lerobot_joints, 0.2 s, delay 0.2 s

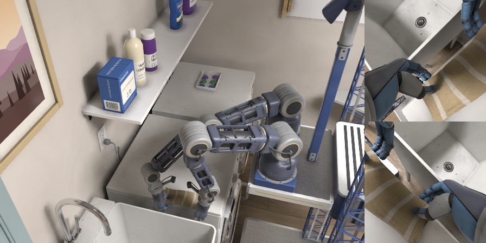R joints -31 94 21 33 -15 65 -49, 650 226 4, -20 -59 -78, -11 81 -58, 22, tips 13 20 105, 18 56 105, 3 55 105, -11 54 102. L joints 33 68 7 132 3 -28 61, 500 226 4, 17 -61 -78, -4 -79 61, 20, tips 13 -22 104, 18 -54 105, 3 -56 105, -11 -54 102. Torso joints 734. Camera 259 1223 1377, 23 -73 -64, -96 -29 -1
{"right_j1.pos": -31.1, "right_j2.pos": 94.1, "right_j3.pos": 21.4, "right_j4.pos": 32.9, "right_j5.pos": -15.0, "right_j6.pos": 64.7, "right_j7.pos": -48.9, "right_grip.pos": 28, "right_thumb_x.pos": 13.0, "right_thumb_y.pos": 20.4, "right_thumb_z.pos": 104.6, "right_index_x.pos": 17.8, "right_index_y.pos": 55.6, "right_index_z.pos": 105.2, "right_middle_x.pos": 3.4, "right_middle_y.pos": 54.8, "right_middle_z.pos": 105.1, "right_ring_x.pos": -10.5, "right_ring_y.pos": 53.8, "right_ring_z.pos": 102.2, "left_j1.pos": 33.2, "left_j2.pos": 68.0, "left_j3.pos": 7.0, "left_j4.pos": 131.8, "left_j5.pos": 2.7, "left_j6.pos": -27.6, "left_j7.pos": 60.7, "left_grip.pos": 25, "left_thumb_x.pos": 13.1, "left_thumb_y.pos": -22.2, "left_thumb_z.pos": 104.3, "left_index_x.pos": 17.6, "left_index_y.pos": -54.1, "left_index_z.pos": 104.9, "left_middle_x.pos": 3.4, "left_middle_y.pos": -56.2, "left_middle_z.pos": 104.9, "left_ring_x.pos": -10.6, "left_ring_y.pos": -53.5, "left_ring_z.pos": 102.1, "t1.pos": 733.6}

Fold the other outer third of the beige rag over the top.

{"right_j1.pos": -32.0, "right_j2.pos": 94.7, "right_j3.pos": 20.6, "right_j4.pos": 30.9, "right_j5.pos": -15.4, "right_j6.pos": 66.8, "right_j7.pos": -48.1, "right_grip.pos": 17, "right_thumb_x.pos": 13.2, "right_thumb_y.pos": 27.9, "right_thumb_z.pos": 102.8, "right_index_x.pos": 17.5, "right_index_y.pos": 53.0, "right_index_z.pos": 104.7, "right_middle_x.pos": 3.4, "right_middle_y.pos": 53.4, "right_middle_z.pos": 105.1, "right_ring_x.pos": -10.5, "right_ring_y.pos": 50.0, "right_ring_z.pos": 102.3, "left_j1.pos": 35.2, "left_j2.pos": 68.0, "left_j3.pos": 8.1, "left_j4.pos": 131.6, "left_j5.pos": 1.1, "left_j6.pos": -26.3, "left_j7.pos": 60.7, "left_grip.pos": 13, "left_thumb_x.pos": 13.1, "left_thumb_y.pos": -28.4, "left_thumb_z.pos": 103.3, "left_index_x.pos": 17.6, "left_index_y.pos": -49.9, "left_index_z.pos": 105.0, "left_middle_x.pos": 3.4, "left_middle_y.pos": -51.8, "left_middle_z.pos": 104.9, "left_ring_x.pos": -10.6, "left_ring_y.pos": -47.7, "left_ring_z.pos": 101.9, "t1.pos": 733.6}
